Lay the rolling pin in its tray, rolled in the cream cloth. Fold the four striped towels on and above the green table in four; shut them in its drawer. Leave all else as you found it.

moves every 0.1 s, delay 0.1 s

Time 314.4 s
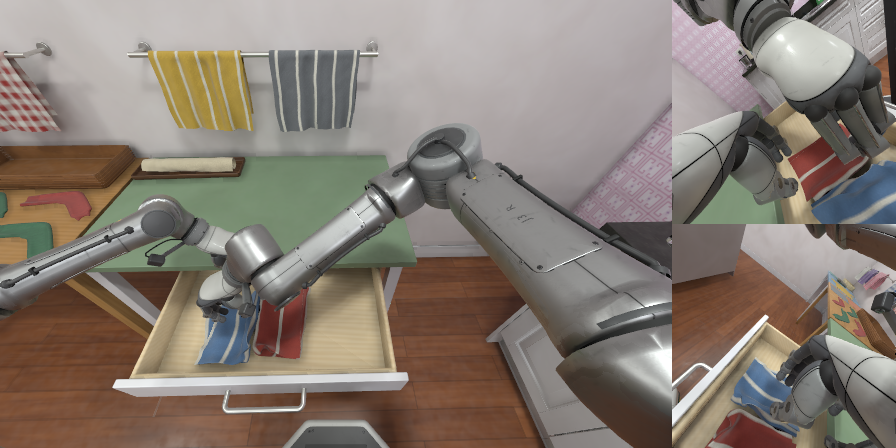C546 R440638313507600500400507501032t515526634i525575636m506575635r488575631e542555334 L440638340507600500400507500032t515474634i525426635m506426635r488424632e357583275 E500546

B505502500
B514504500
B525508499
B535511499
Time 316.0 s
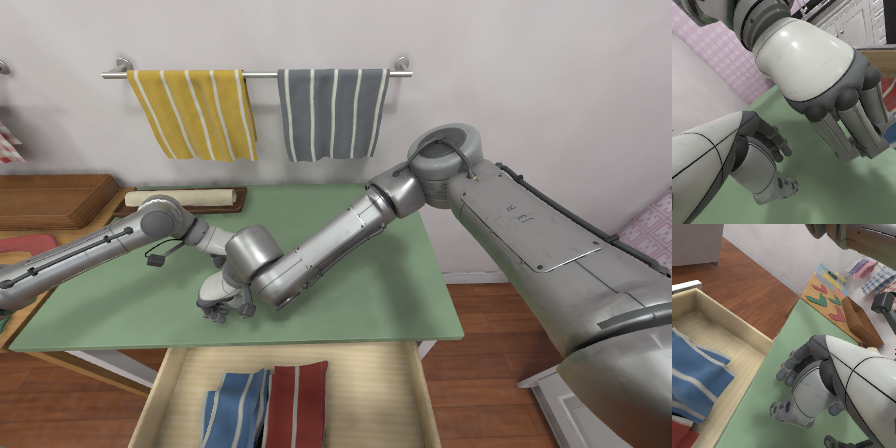C546 R440638312507600500400507501032t515526634i525575636m506575635r488575631e542554333 L440638339508600500400508501032t515474634i525426635m506426635r488424632e357583274 E500546

hold
hold
hold
hold
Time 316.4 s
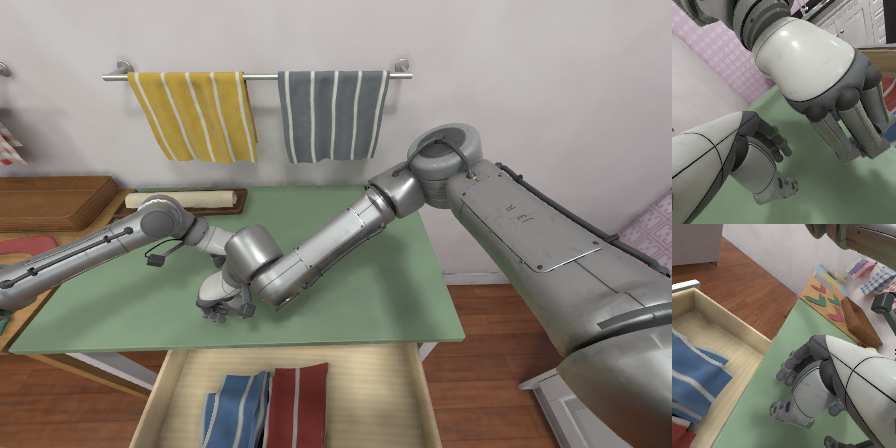C546 R440638313507600500400507501032t515526634i525575636m506575635r488575631e542555334 L440638340507600501400507500032t515474634i525426635m506426635r488424632e357583276 E500546

hold
hold
R502498499 L501498499
R506497504500502501500 L502497503500498500500
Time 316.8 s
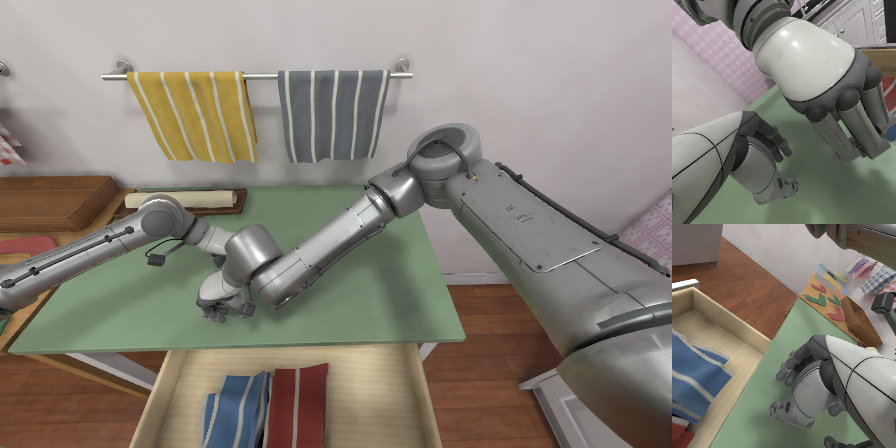C546 R440638313507600500400507501032t515526634i525575636m506575635r488575631e542554334 L440638340508600500400508500032t515474634i525426635m506426635r488424632e357583275 E500546

R512495510499505501500i500501500m500501500r500501500 L502495507499495500500i500499500m500499500
R519493517498508502500 L503492513498492500500
R525490522497510502500t500499500 L504490518497490499500t500501500i500498500m500498500r500499500
R531489527497512503500 L505488522496488499500i500499500
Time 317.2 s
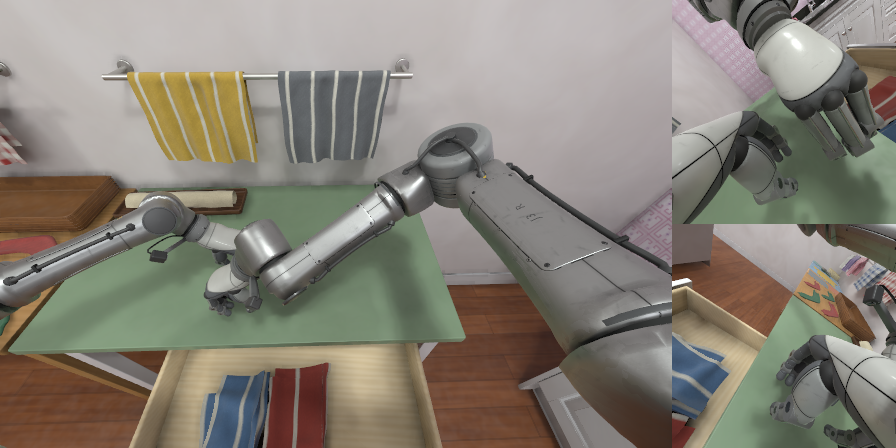C546 R445636318505600498400505508033t515526634i525575636m506576635r488576631e552555335 L440636344508600499401508492033t515474634i525425635m506425635r488424632e358583278 E500546

R535487532497514503500m500501500r500501500 L506487524496486499500t500502500i500499500
R537488533496515503500t500499500i500501500 L506487525496485499500t500501500
R537488533496515503500 L506488525497485499500t500501500i500499500m500499500r500499500
R536490532497515503500t500499500i500502500m500501500r500501500e538494495 L506489524496485500500t500501500
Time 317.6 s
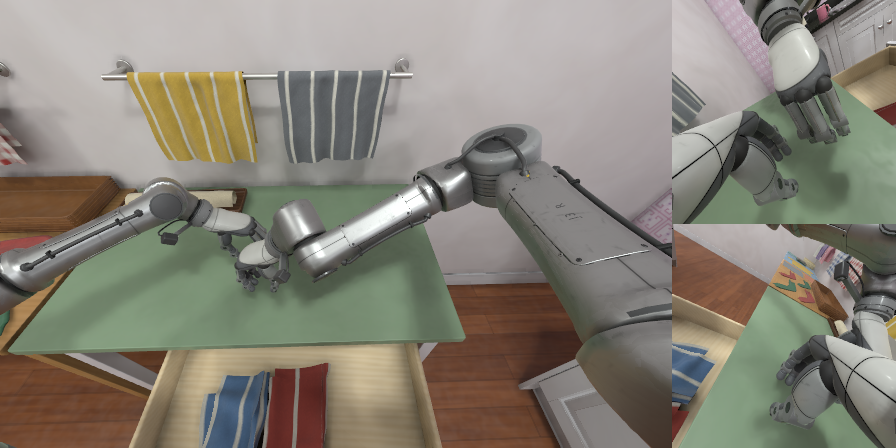C546 R458631331499600492404502528035t514525634i525576636m507576635r488577631e570555334 L442631354510599494404508473035t514475634i525424635m507423635r488423632e361583283 E500546

R536491532497515503500e538495493 L507490523496485499500i500499500r500499500
R536492531497514503500t500499500m500501500r500501500 L506491523496485498500t500501500m500499500
R537493530496514504500t500499500 L507492523497485497500t500501500i500499500r500499500
R538494530497515505500t500498500m500501500r500501500 L507493522497485496500t500501500
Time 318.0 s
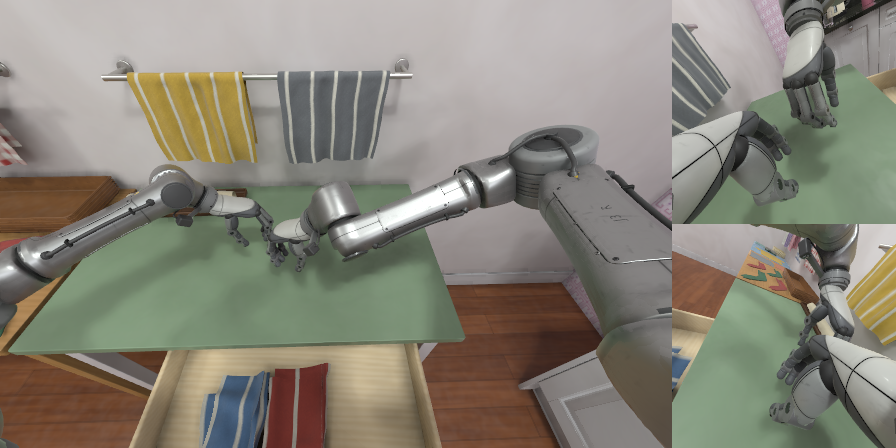C546 R472628344493599488412499547037t514525634i525578636m507577636r488578631e586554330 L445628364514599490412508453037t514476634i525423635m507422635r488422632e364584288 E500546

R539494530497516506500t500499500 L507494521497485495500t500502500i500499500m500499500r500498500
R539494528498515507500t500498500i500501500m500501500r500501500 L507494520497486495500
R540495527498515507500t500499500 L507494519497485495500i500499500m500499500
R540496527498515507500t500499500i500502500m500501500r500501500 L508495519497485494500
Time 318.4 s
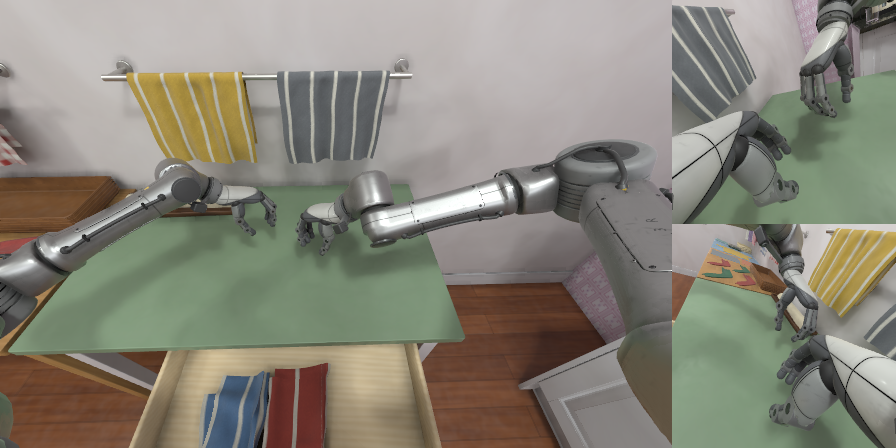C546 R487626357481597487424494565039t514523634i525578636m507578636r488579631e602558323 L447626373523597489425510435040t514478634i525422635m507421635r488420632e368586291 E500546

R540496527497515507500 L508495519497485494500t500501500i500499500m500499500r500499500
R539496528497515506500t500499500m500501500r500501500e525502484 L508496519497485494500
R537496528497515506500e522501485 L509496518497485494500t500501500i500499500m500499500
R535496528498515507500t500498500m500501500r500501500e518506486 L509497519497485495500t500501500m500499500
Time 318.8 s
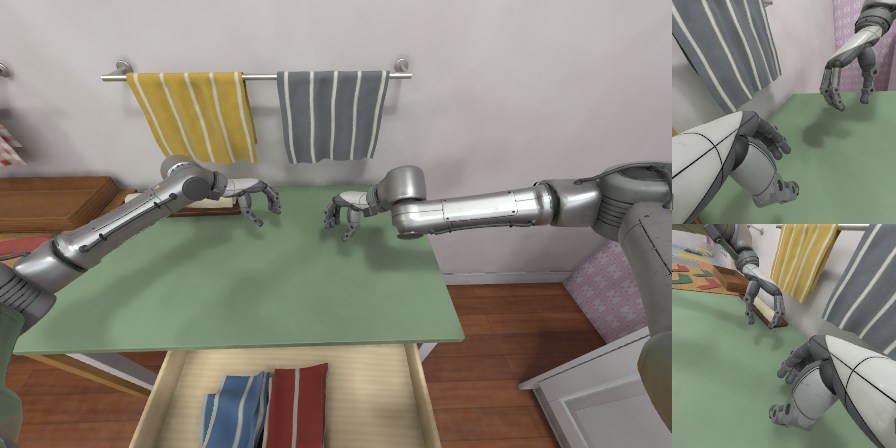C546 R503624369469594488441491580041t514522634i525580636m507579636r488580631e613559316 L451624382533594490441512420042t514478634i525421635m507420635r488419632e371590294 E500546

R533497529498515507500t500499500 L509497519497485495500t500501500i500498500m500499500r500499500
R531499529497515507500t500499500i500501500m500501500r500501500 L509498519497485494500m500499500
R528499530497516507500 L509498520497485494500t500501500m500499500
R525499532499516506500t500499500i500502500m500502500r500502500 L510499521498485494500t500501500
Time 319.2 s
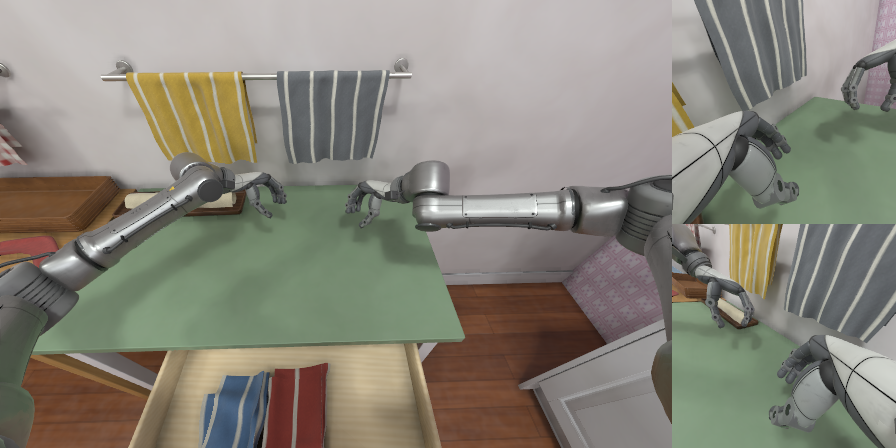C546 R515623381458590492460489591043t514521634i525580636m507580636r488581631e619563311 L454623390543590493461512409044t514479634i525419635m507419635r488419632e376594297 E500546

R522500533500515506500i500501500m500501500r500501500 L511499522499485494500t500502500i500499500m500499500r500499500
R520500535500515507500t500498500i500501500m500501500r500501500 L512500523500485493500m500499500
R518500536501515507500t500499500 L512499523501485493500m500499500r500498500
R514500534501514507500t500498500i500501500m500501500r500501500 L511500521501486494500
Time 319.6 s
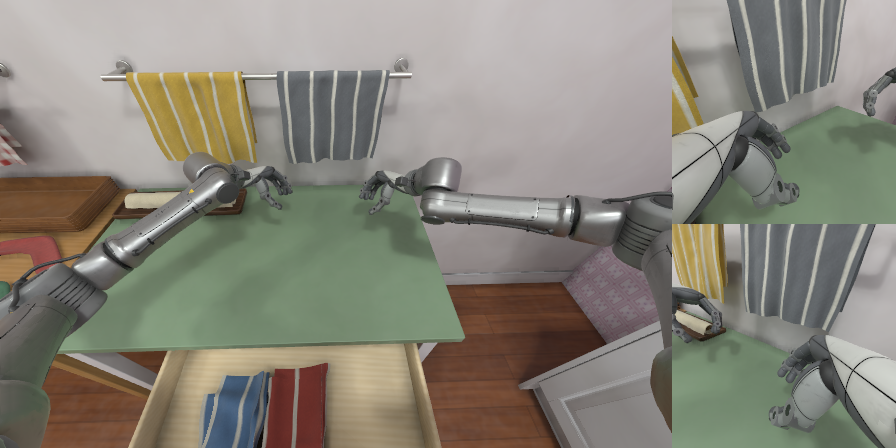C546 R524623396448586501481488598046t514520634i525582636m507582636r488582631e618570309 L459623400552586501482512402047t513481634i525418635m507418635r488418632e384600300 E500546

R511500529501512506500t500499500e489518504 L510500519501488495500
R507499522501510504500i500501499e490513504 L508500514501491496500
R504499516501507503500 L506499509501493497500
R501499508 L503499504501496498500
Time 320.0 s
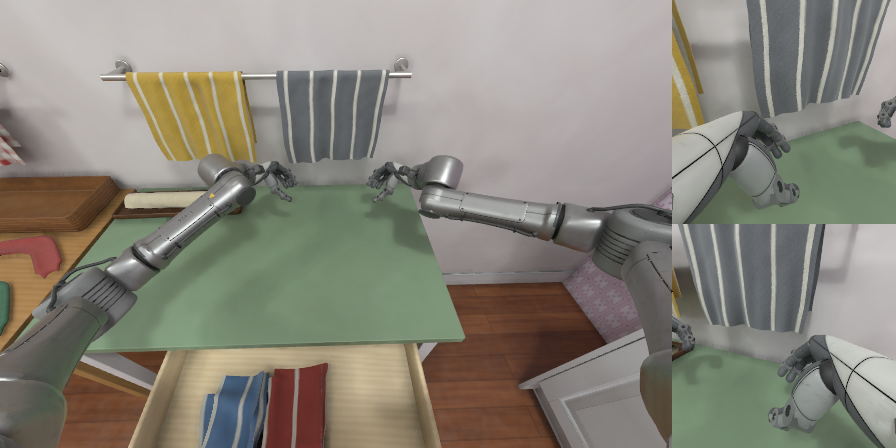C546 R528623407443582510498487599047t513519634i525582635m507583636r488583631e615575310 L463623408557582509498513401047t513481634i525418635m507418635r488416632e391605301 E500546

hold
R500499499501501500500 L500499499
R500499498
hold
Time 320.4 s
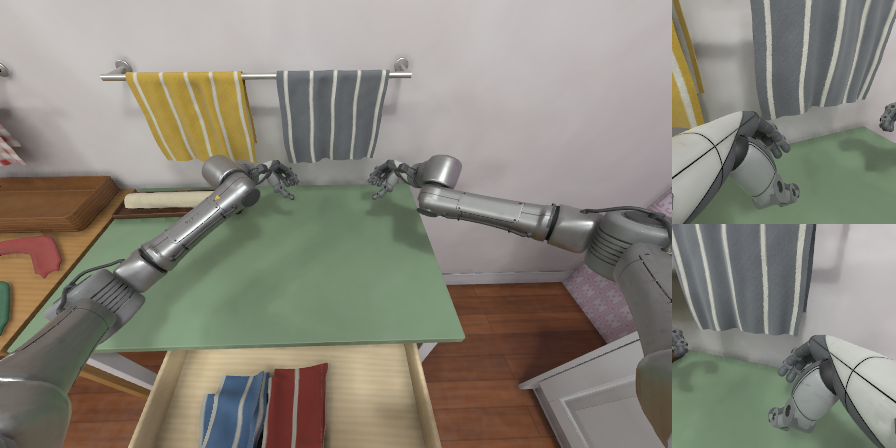C546 R529623409442581512500486599048t513519634i525583635m507583636r488583631e615577310 L464623409557581511500514401047t513481634i525418635m507418635r488416632e392606301 E500546

hold
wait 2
R499499498 L499498499
R498499498
hold
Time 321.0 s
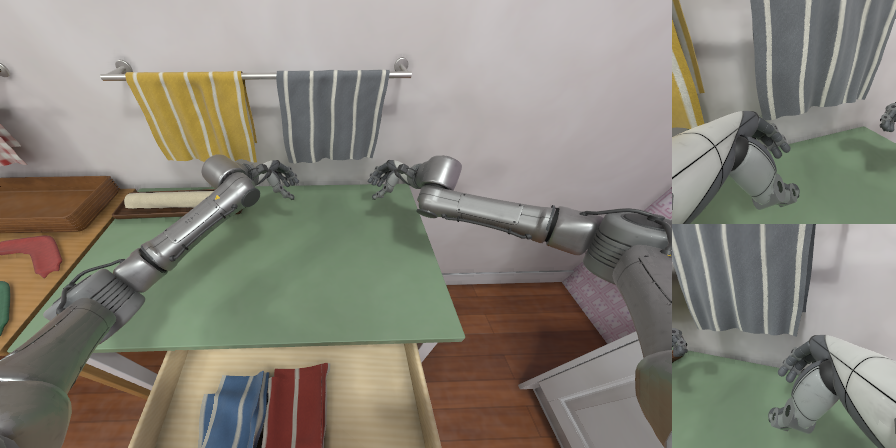C546 R528623409442581512500486599048t513519634i525583635m507583636r488583631e615577310 L464623409557581511500514401047t513481634i525418635m507418635r488416632e392605301 E500546

R499499499
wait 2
R500499502 L499500501
R499499506 L498501504
R498499511 L498502508
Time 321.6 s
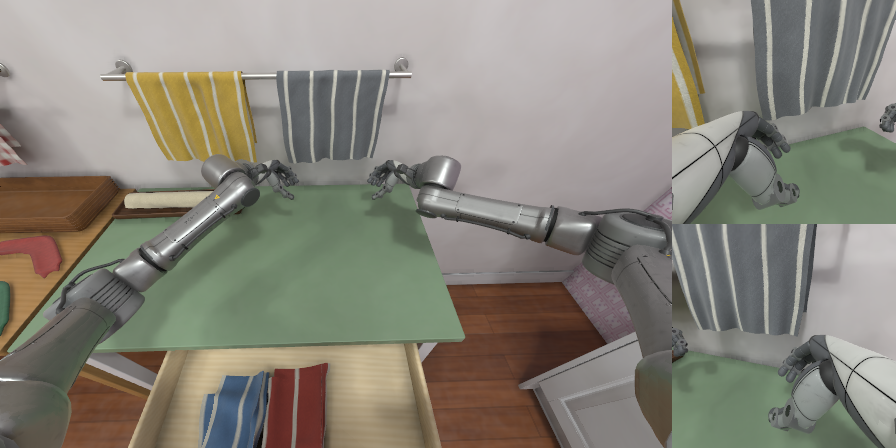C546 R528623410442581512500486599048t513519634i525583635m507583636r488583631e614576311 L463623409557581511500514401047t513481634i525418635m507418635r488416632e392605302 E500546

R498500514 L497503512
R498499518 L497502515
R499498520 L497502517
R498498521500500499500 L498501518
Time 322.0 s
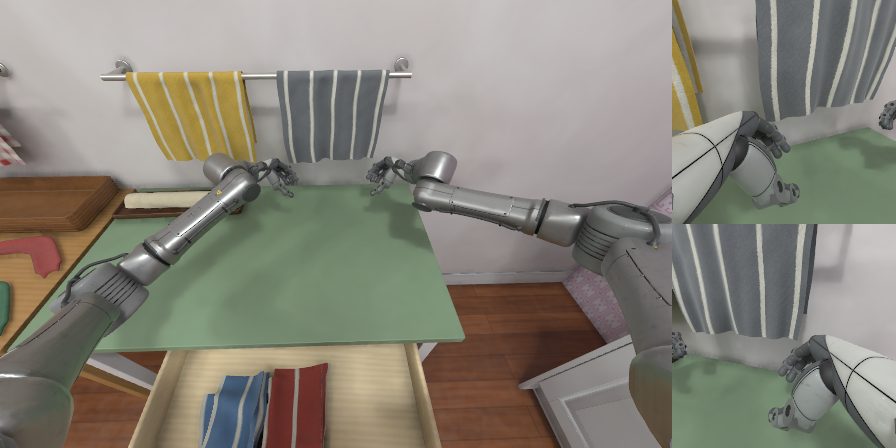C546 R527623416442581511500486599048t513519634i525583635m507583636r488583631e609574315 L462624415557581511500514401047t513481634i525418635m507418635r488416632e395603305 E500546

R498499521 L499501518
R499498523499500500500 L499499519
R499498524499500500500e473479520 L500498521499499501500
R500496525499500500500e470476521 L501496522
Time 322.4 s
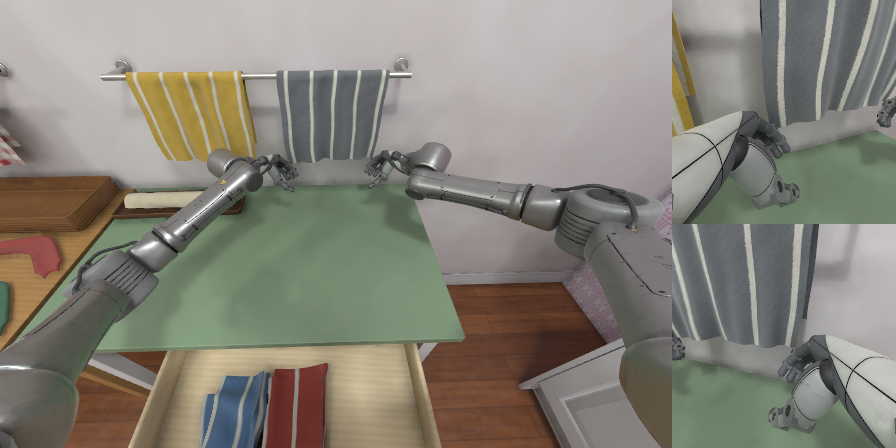C546 R527623426442581510499487599048t513519634i525583635m507583636r488583631e601568322 L462625423558581511500513401047t513481634i525418635m507418635r488416632e400598311 E500546

R500495524499501499500 L500496521498500500500
R500493518499501499500 L500494515
R499491509499501499500i500499500 L501492509499500500500r500501500
R498487502499500500500 L501489503499499501500
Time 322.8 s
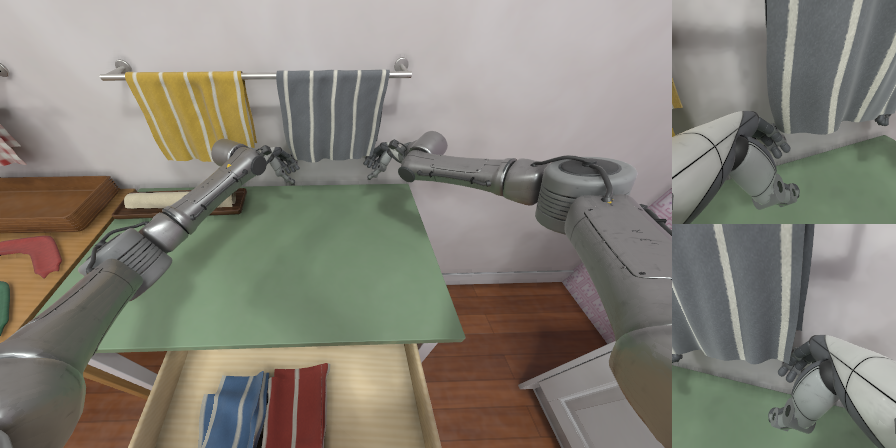C546 R527622435442581508500489599048t513519634i525583635m507583636r488583631e592561326 L462624431558581509500511401047t513481634i525418635m507418635r488416632e405593316 E500546

R498484499t500501500m500499499r500499500 L502484500t500499500
R497479498e495487504 L503480499
R496476497499500499500m500499500 L503477499500500500500r500501500
R495474498 L503475499499500500500i500501500m500501500e500485507
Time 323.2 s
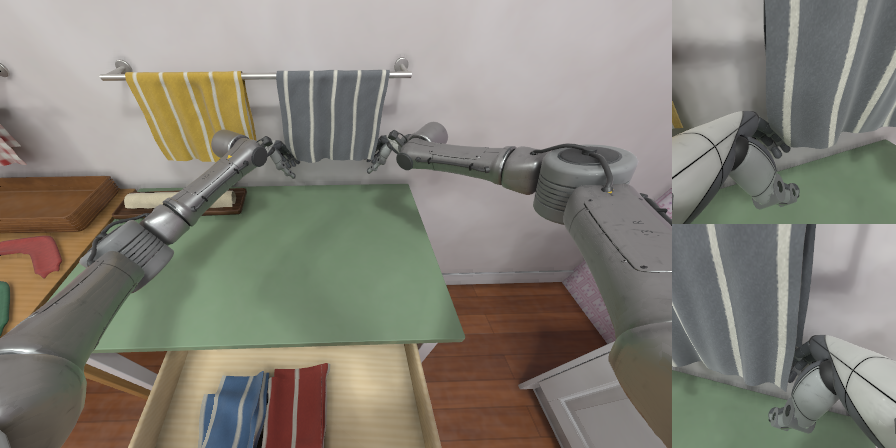C546 R526615436442581508499490599046t513520634i525582635m507582635r488582631e592555327 L463618432557582508500510400046t514480634i525418635m507418635r488417632e405590318 E500546

R495476497 L503476498
R496480497 L503481498
R498485497 L503486498
R499492498 L502492499
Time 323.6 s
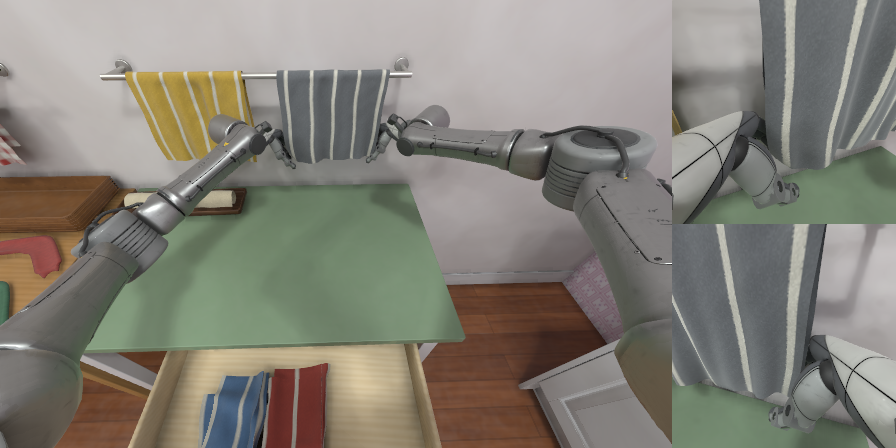C546 R524606436443582507499491600046t514520634i525582635m507581635r488582631e592551328 L464609432557582508500509400045t514480634i525419635m507418635r488418632e404586320 E500546

hold
L500499499
R500499497
hold
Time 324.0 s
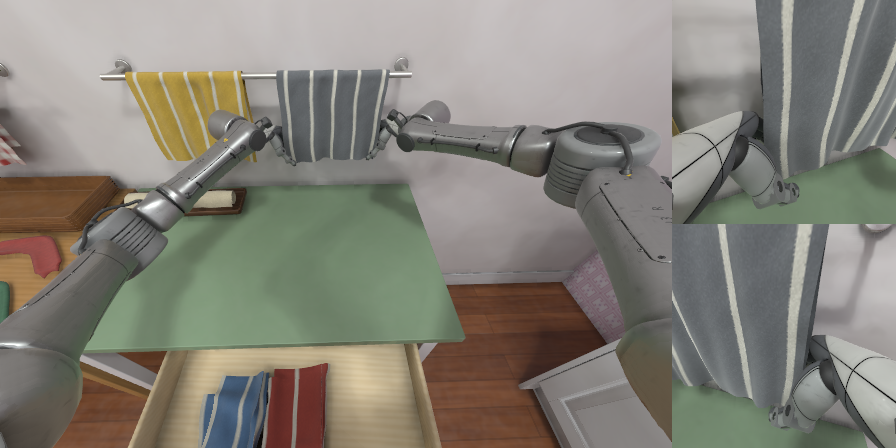C546 R524605436443582507499491600046t514520634i525582635m507581635r488582631e592550328 L465608432557582507500509400045t514480634i525419635m507418635r488418632e404585320 E500546

hold
hold
R500499497
R500499496
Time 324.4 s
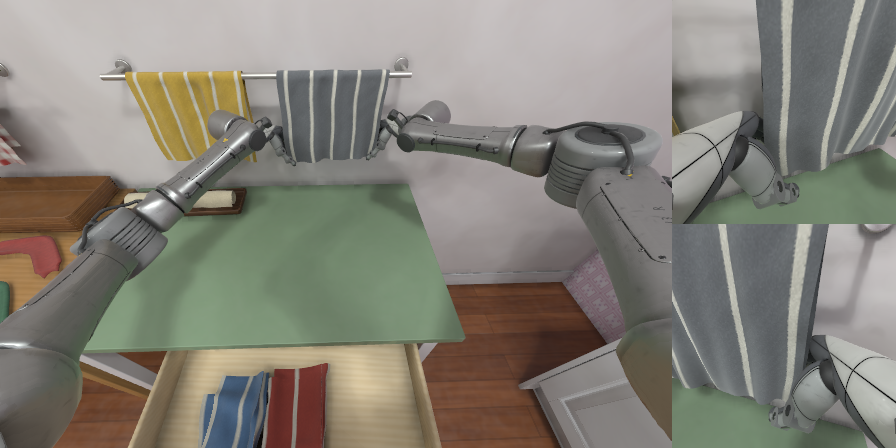C546 R524605436443582507499491600046t514520634i525582635m507581635r488582631e592550328 L464608432557582507500509400045t514480634i525419635m507418635r488418632e404585320 E500546

hold
hold
hold
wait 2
Rt500502500i500498500m500497500r500497500 Lt500498500i500503500m500502500r500503500
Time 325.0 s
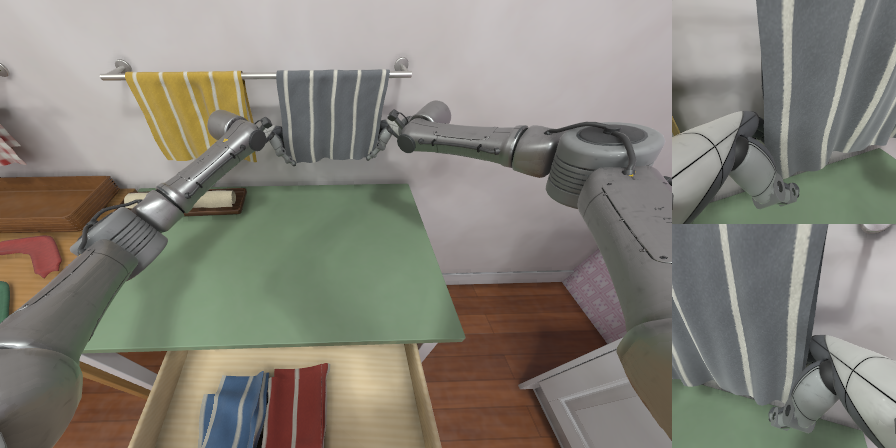C546 R524605436443582507499491600046t514520634i525582635m507581635r488582631e593550327 L464608432557582507500509400045t514480634i525419635m507418635r488418632e404585320 E500546

Rt501505500i500496500m500495500r500495500 Lt501495500i500505500m500505500r500506500
Rm500495500r500495500 Li500505500
Rt501504500i500496500m500495500r500495500 Lt501496500i500505500m500505500r500506500
Rt501504500i500496500m500495500r500495500 Lt501496500i500505500m500505500r500506500
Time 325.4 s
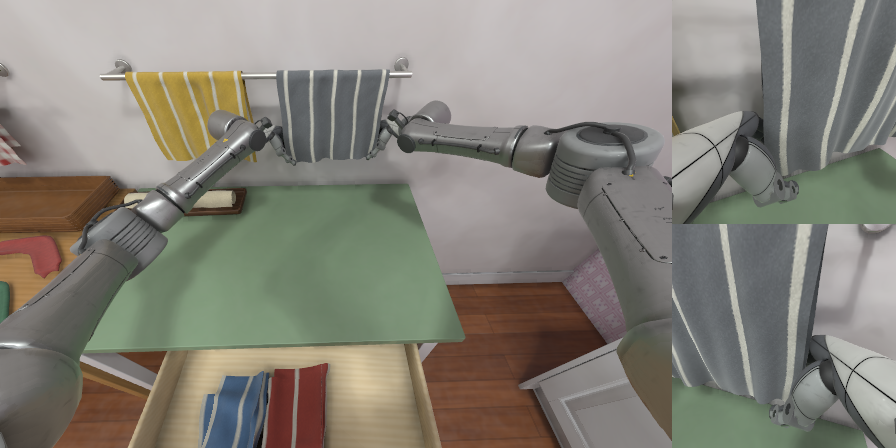C546 R524605436443582507499491600037t514524634i525578635m507576635r488577631e593550327 L465608432557582507500509400036t514476634i525424635m507423635r488424632e404585320 E500546

Ri500496500m500495500r500495500 Li500505500m500505500r500506500
Rt501504500i500496500m500495500r500495500 Lt501496500i500505500m500505500r500506500
Rt501504500i500496500m500495500r500495500 Lt501496500i500505500m500505500r500506500
Rt501504500i500496500m500495500r500495500 Lt501496500i500505500m500505500r500506500
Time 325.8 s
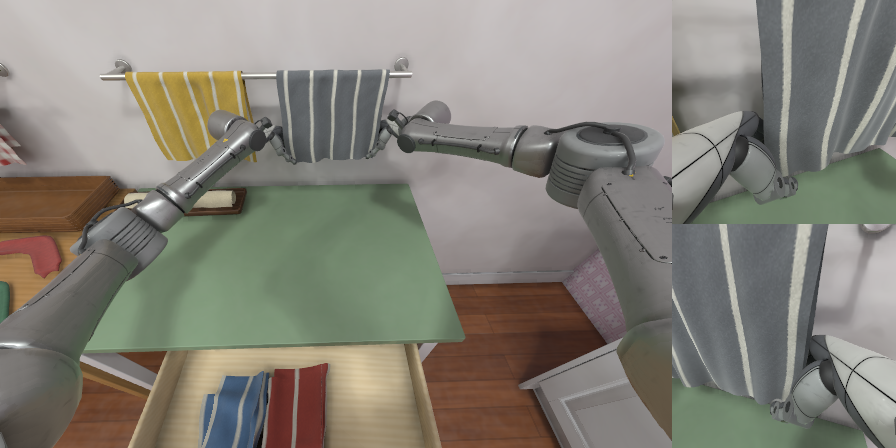C546 R524605436443582507499491600027t515528634i525573635m507570635r488571631e593550327 L465608432557582507500509400026t515472634i525430636m507429635r488431632e404585320 E500546

Rt501504500i500496500m500495500r500495500 Lt501496500i500506500m500505500r500506499
Rt501504500i500496500m500495500r500495500 Lt501496500i500506500m500505500r500506499
Rt501504500i500496500m500495500r500495500 Lt501496500i499506500m500505500r500506500
Rt501504500i500496500m500494499r500495500 Lt501496500i499506500m500505500
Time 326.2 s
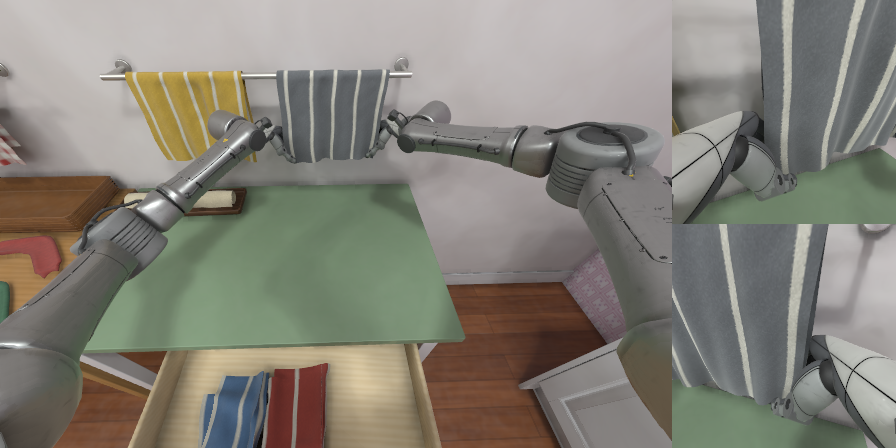C546 R524605436443582507499491600017t516533634i525568635m507564636r488565631e593550327 L465608432557582507500509400014t516467634i525437636m507436635r488439631e404585320 E500546

Rt501504500i500496500m500494499r500495500 Lt501496500i500506500m500505500r500505500
Rt501504500i500496500m500495500r500495500 Lt501496500i500506500m500505500
Rt501504500i500496500m500496500r500495500 Lt501496500i500506499m500505500r500505500
Rt501504500i500496500 Lt501496501i500506499m500505500r500505500
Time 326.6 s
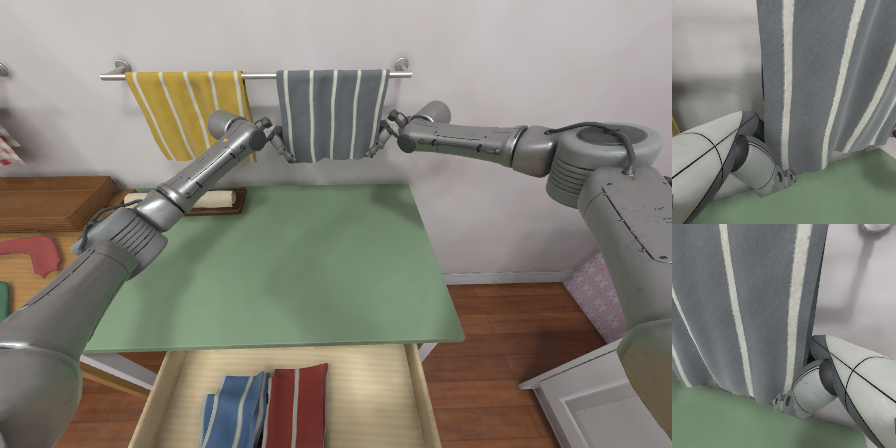C546 R524605436443582507499491600006t516538634i525563635m507557635r488558632e593550327 L464608432557582507500509400003t516462634i525444636m507442635r488444631e404585320 E500546

Rt501504500i500496500m500498500 Lt501496500m500505500
Rt501504500i500496500m500497500r500497500 Lt501495500m500505500
Rt501504500i500495500m500496500r500495500 Lt501493499
Rt501504500i500495500m500496500 Lt501496499i499502500m500502499
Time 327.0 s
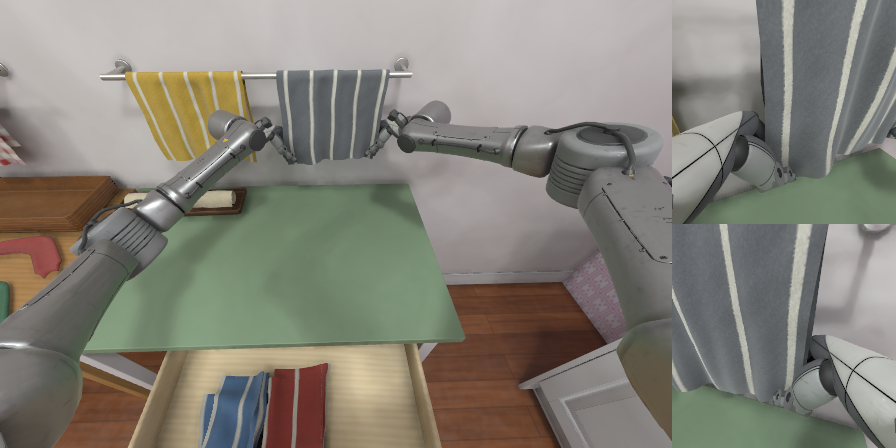C546 R524605436443582507499491600000t517542634i525559635m507555636r488555632e593550327 L464608432557582507500509400000t517461635i526446636m507446637r488449631e404585320 E500546

Rt501505500i500495500 Lt502487496i498507497m499505497
Rt501506500i500494499 Lt502480493i496511496m499508496
Rt501509497i499495498m499495498 Lt503475491i496512495m499509496
Rt502517494i497490497m499493497 Lt503475491
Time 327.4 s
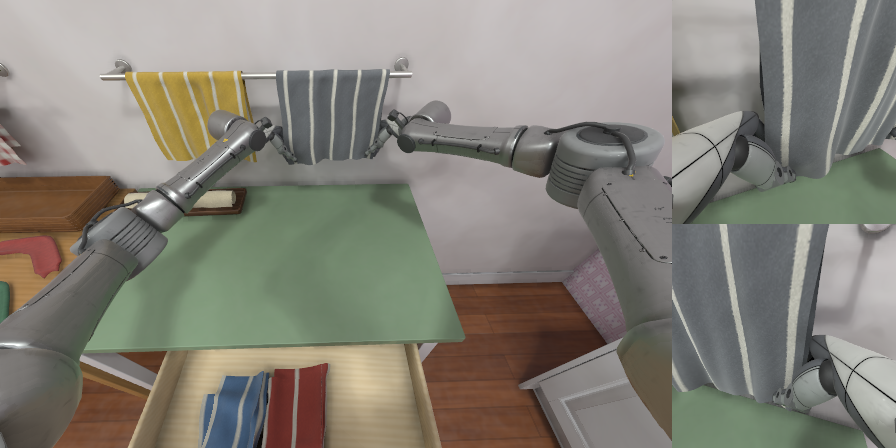C546 R524605436443582507499491600000t517541636i526556636m507554637r488551632e593550327 L464608432557582507500509400000t517461635i525447635m507447636r488449631e404585320 E500546

Rt503526490i496487494m499491495 Lt503475491
Rt503527490i496487495 Lt503476491i498513495
Rt503526490 Lt503476491
Rt503525490 Lt503476491
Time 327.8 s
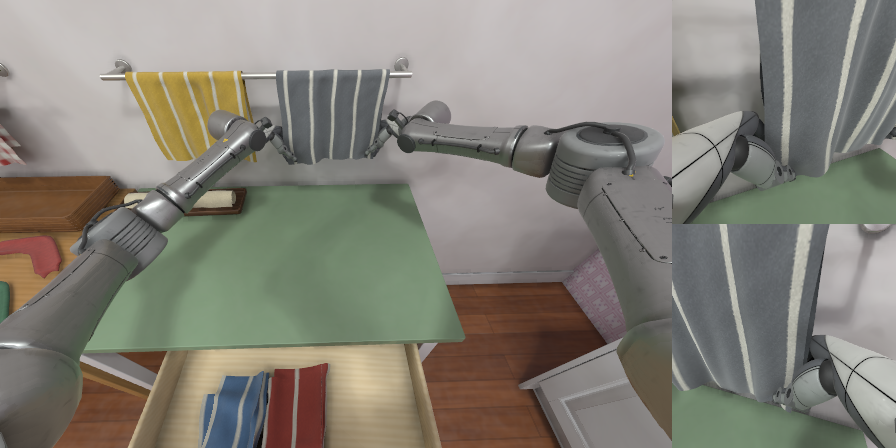C546 R524605436443582507499491600000t517542635i526556636m506552636r488551632e593550327 L464608432557582507500509400000t517460635i525447635m507447636r488449631e404585320 E500546

Rt503525490 Lt503475491
Rt503525490 Lt503475491
Rt503525490 Lt503475491
Rt503525490 Lt503475491
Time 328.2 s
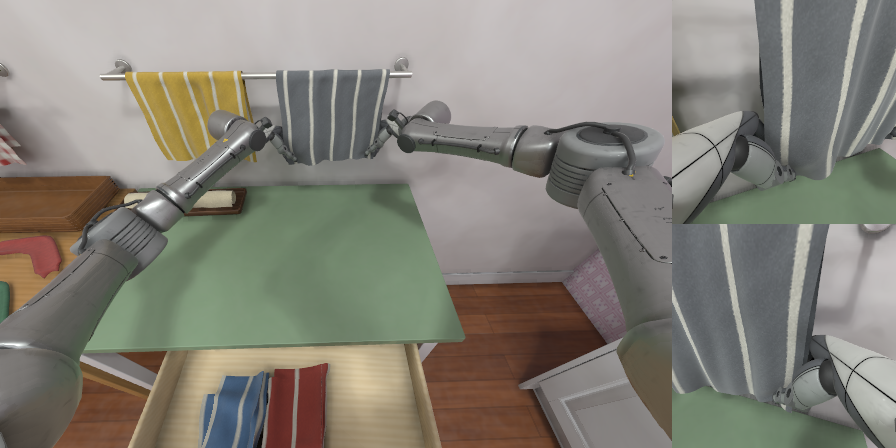C546 R524605436443582507499491600000t517542635i525556636m506552636r488551632e593550327 L464608432557582507500509400000t517460635i526448635m507447637r488449631e404585320 E500546

Rt503525490 Lt503475490
R500499496t503525490 L500498496t503475490
R500498493t503525490 L500497493501500500500t503475490
R500497488501501500500t503525490 L500497490t503475491
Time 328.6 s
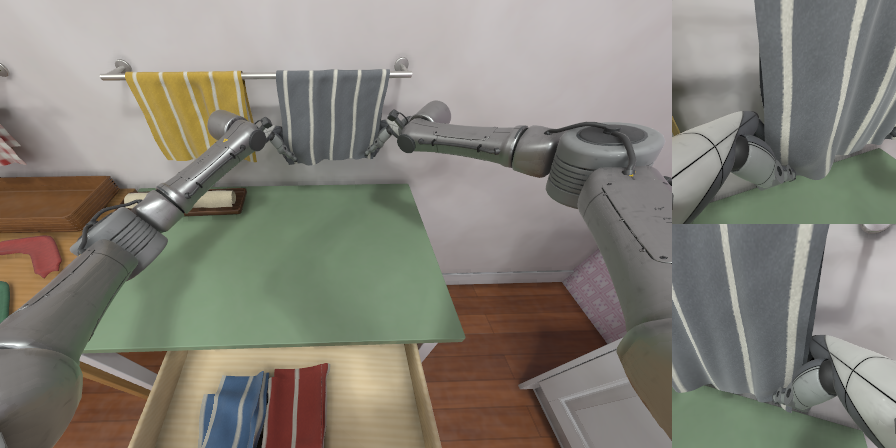C546 R524605435443582507499491600000t517542635i525556636m506552636r488551632e594550327 L464608431557582508500509400000t517460635i526448635m507447637r488449631e403586319 E500546

R500497483502501500500t503525490 L500496486502500500500t503475491
R501497479503500501500t503525490 L500495482503501500500t503475491
R500496477503499501500t503525490 L499494480503501499500t503475490
R500496476503500501500t503525490 L499494479503500499500t503475490
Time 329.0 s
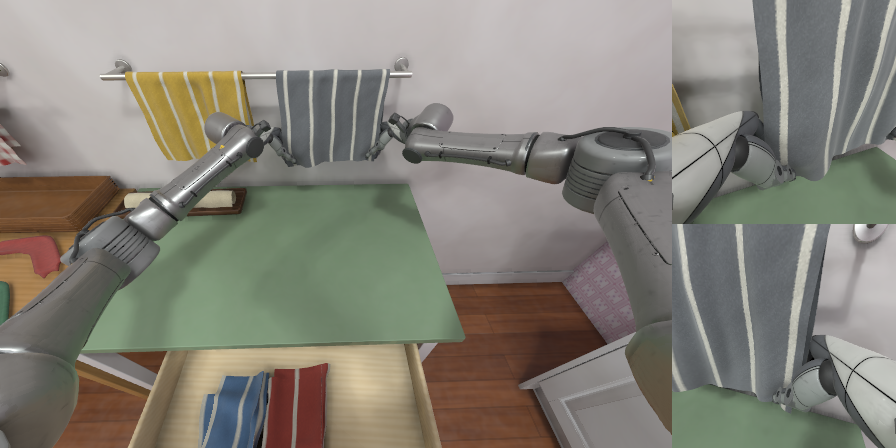C546 R525604429443582510500488599000t517542635i525556636m507552636r488551632e602553323 L464606426557582510500512401000t517460635i526448635m507447637r488449631e398590315 E500546

R500496476503500500500t503525490 L500495479503500500500t503475490
R500497476503500500500t503525490e516510489 L500495479503500500500t503475491
R501496476503500501500t503525490 L500494479503501500500t503475491
R500496478503499501500t503525490 L500495480503501499500t503475491
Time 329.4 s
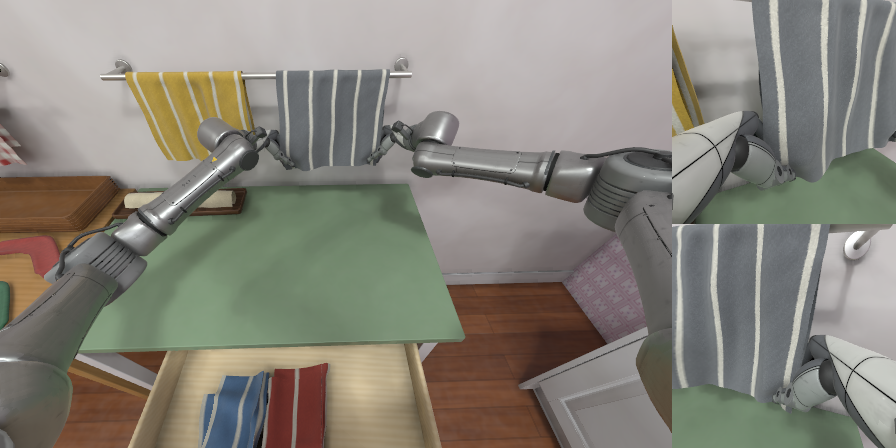C546 R525603420443581514501483599000t517542635i525556636m507552636r488551632e610558318 L464605418557581514500517401000t517460635i526448635m507447637r488449631e393594310 E500546

R501497480503499500500t503525490 L499496483503501499500t503475490
R500498485t503525490 L499496486t503475490
R500499489501500501500t503525490 L500497490501500500500t503475490
R500499493t503525490 L501498494t503475491
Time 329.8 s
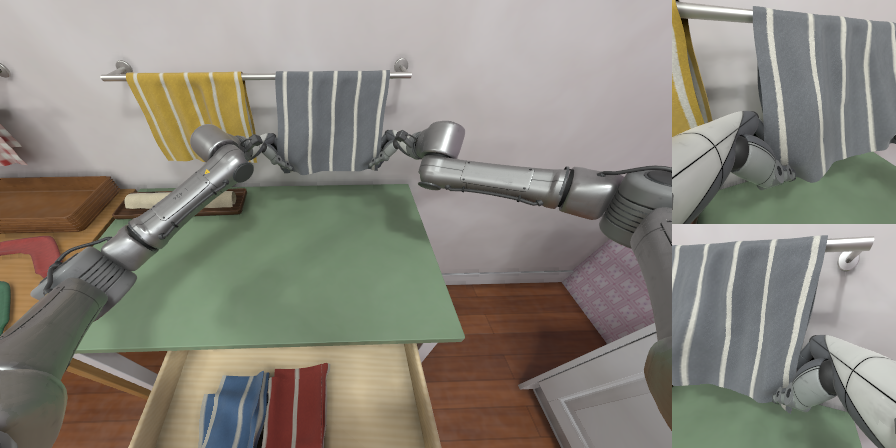C546 R525602414443580517500480598000t517542635i525556636m507552636r488551632e615561314 L464603412558580517500520402000t517460635i526448635m507447637r488449631e390597306 E500546

Rt503525490 Lt503475491
Rt503525490 L500499498t503475491
Rt503525490 Lt503475490
Rt503525490 Lt503475490
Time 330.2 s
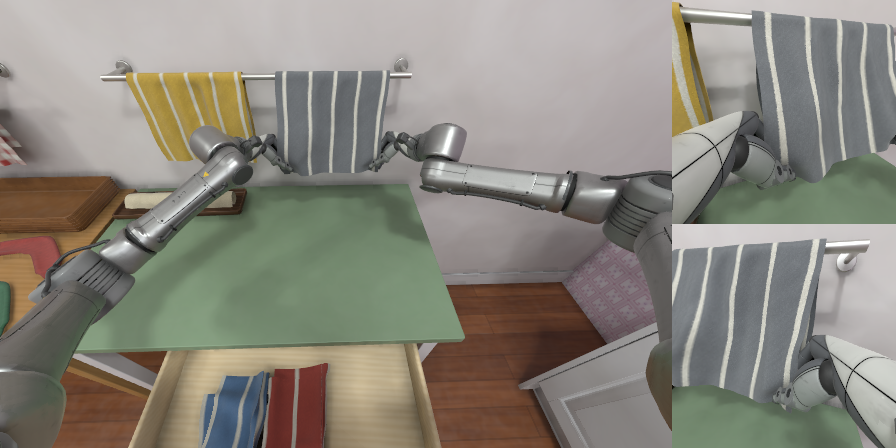C546 R525602413442580517500480598000t517542635i525556636m506552636r488551632e615562314 L464603411558580517500520402000t517460635i526448635m507447637r488449631e390597306 E500546

Rt503525490 Lt503475490
Rt503525490 Lt503475491
R500499500t503525490 Lt503475491
Rt503525490 Lt503475491
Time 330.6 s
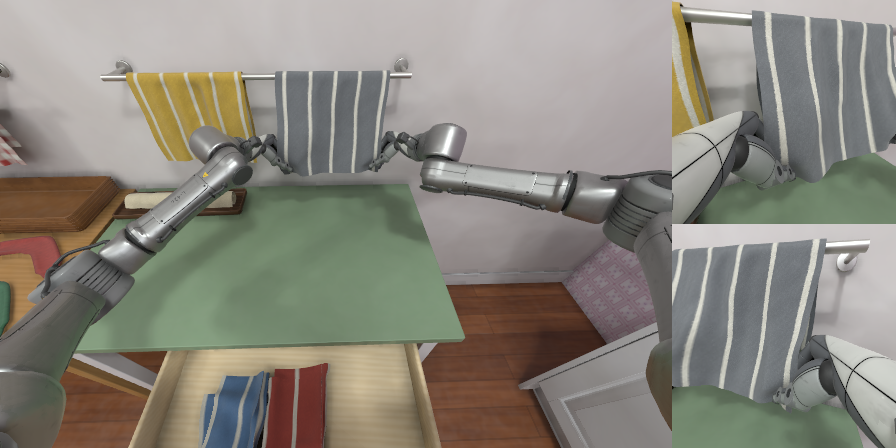C546 R525602413442580517500480598000t517542635i525556636m507552636r488551632e615561314 L464603411558580517500520402000t517460635i526448635m507447637r488449631e390597306 E500546

Rt503525490 Lt503475490
Rt503525490 Lt503475490
Rt503525490 Lt503475490
Rt503525490 Lt503475491
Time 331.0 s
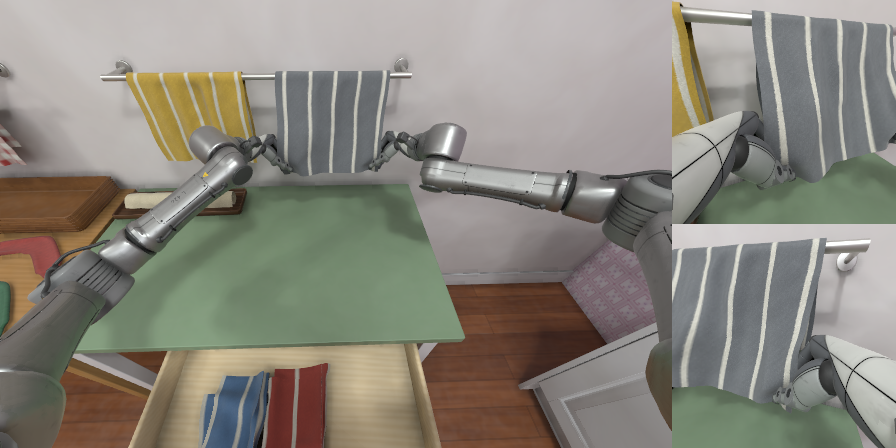C546 R525602413442580517500480598000t517542635i525556636m507552636r488551632e615561314 L464603411558580517500520402000t517460635i526448635m507447637r488449631e390597306 E500546

Rt503525490 Lt503475491
Rt503525490 Lt503475491
Rt503525490 Lt503475490
Rt503525490 Lt503475490
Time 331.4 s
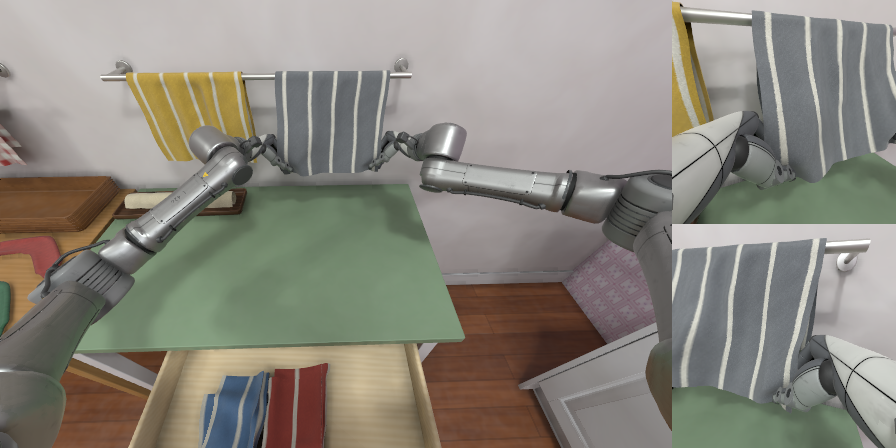C546 R525602413442580517500480598000t517542635i525556636m507552636r488551632e615561314 L464603411558580517500520402000t517460635i526448635m507447637r488449631e390597306 E500546

Rt503525490 Lt503475490
Rt503525490 Lt503475491
Rt503525490 Lt503475491
Rt503525490 Lt503475491
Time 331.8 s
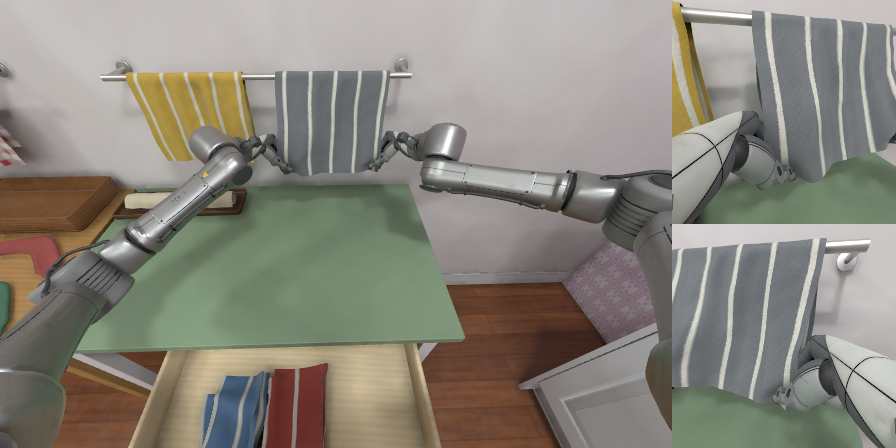C546 R525602413442580517500480598000t517542635i525556636m507552636r488551632e615561314 L464603411558580517500520402000t517460635i526448635m507447637r488449631e390597306 E500546

Rt503525490 Lt503475490
Rt503525490 Lt503475490
Rt503525490 Lt503475490
Rt503525490 Lt503475491
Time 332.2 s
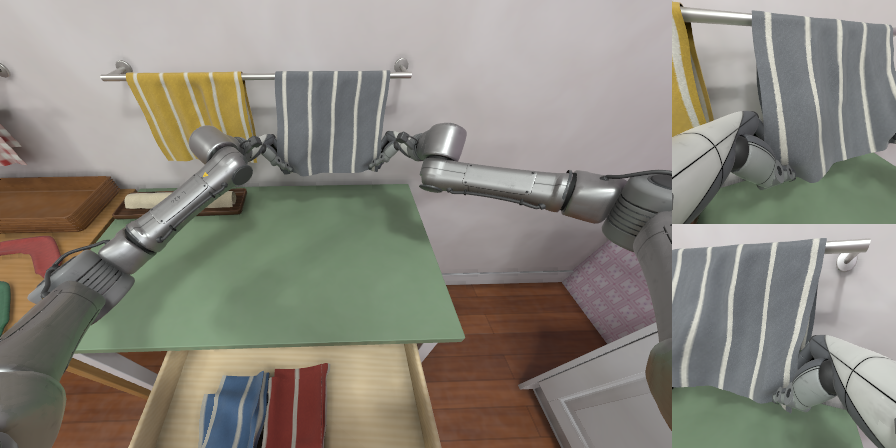C546 R525602413442580517500480598000t517542635i525556636m507552636r488551632e615561314 L464603411558580517500520402000t517460635i526448635m507447637r488449631e390597306 E500546

Rt503525490 Lt503475491
Rt503525490 Lt503475491
Rt503525490 Lt503475490
Rt503525490 Lt503475490
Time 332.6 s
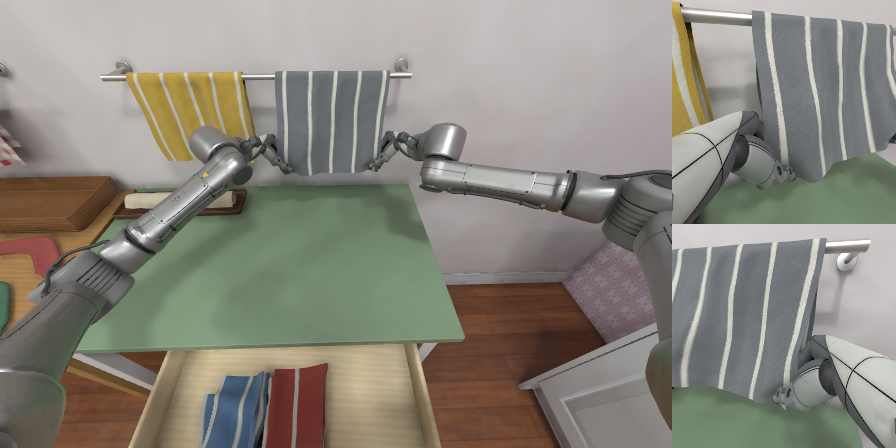C546 R525602413442580517500480598000t517542635i525556636m507552636r488551632e615561314 L464603411558580517500520402000t517460635i526448635m507447637r488449631e390597306 E500546

Rt503525490 Lt503475490
Rt503525490 Lt503475491
Rt503525490 Lt503475491
Rt503525490 Lt503475491
